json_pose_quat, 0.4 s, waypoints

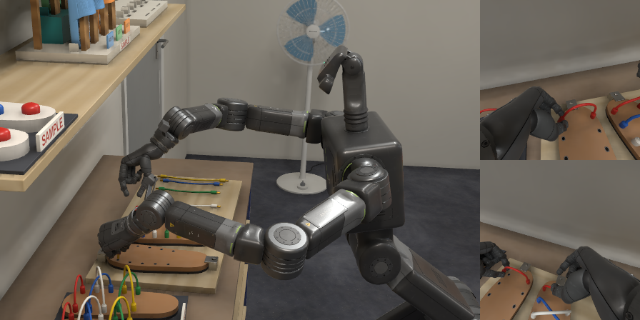R 649 66 151, 7 46 -88, 99 -15 0, 10, tips 15 29 124, 15 64 125, 7 43 75, -10 41 66, -22 39 59. L 672 234 74, -1 -51 -86, -100 1 0, 0, tips 16 -35 124, 17 -56 125, 6 -45 63, -10 -43 56, -22 -42 51. Base. Camera 469 1746 911, -6 -93 -37, -100 5 3
{"right": {"position": [0.649, 0.066, 0.151], "rotation": [0.159, -0.736, -0.633, -0.181], "gripper": 0.010, "thumb": [0.015, 0.029, 0.124], "index": [0.015, 0.064, 0.125], "middle": [0.007, 0.043, 0.075], "ring": [-0.010, 0.041, 0.066], "little": [-0.022, 0.039, 0.059]}, "left": {"position": [0.672, 0.234, 0.074], "rotation": [0.188, 0.680, -0.685, 0.184], "gripper": 0.000, "thumb": [0.016, -0.035, 0.124], "index": [0.017, -0.056, 0.125], "middle": [0.006, -0.045, 0.063], "ring": [-0.010, -0.043, 0.056], "little": [-0.022, -0.042, 0.051]}, "base": [0.000, 0.000, 0.000]}

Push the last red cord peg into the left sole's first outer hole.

{"right": {"gripper": 0.009, "middle": [0.006, 0.043, 0.074], "little": [-0.021, 0.039, 0.059]}, "left": {"position": [0.671, 0.233, 0.074], "rotation": [0.188, 0.679, -0.685, 0.184], "thumb": [0.017, -0.045, 0.121], "index": [0.018, -0.045, 0.122]}}
